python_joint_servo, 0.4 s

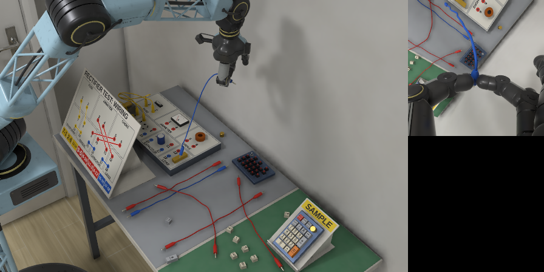R joints 57 35 53 89 -22 64 -32, 737 -217 422, 12 11 -99, 85 51 16, 3, tips 0 -16 158, 30 96 176, 0 11 161, -30 96 176. Torso joints 580. Base. Camera -204 -1207 1358, 49 58 -65, 76 -64 1
arm.servo_j([0.992, 0.611, 0.931, 1.561, -0.392, 1.111, -0.560])
arm.gripper.move(0.003)
arm.move_thumb(0.000, -0.016, 0.158)
arm.move_index(0.030, 0.096, 0.176)
arm.move_middle(0.000, 0.011, 0.161)
arm.move_ring(-0.030, 0.096, 0.176)
torso.move(0.580)
base.move(0.000, 0.000, 0.000)

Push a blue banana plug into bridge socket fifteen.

arm.servo_j([0.869, 0.587, 0.874, 1.567, -0.363, 1.182, -0.271])
arm.gripper.move(0.000)
arm.move_thumb(0.000, 0.004, 0.144)
arm.move_index(0.030, 0.095, 0.176)
arm.move_middle(0.000, -0.019, 0.140)
arm.move_ring(-0.030, 0.095, 0.177)
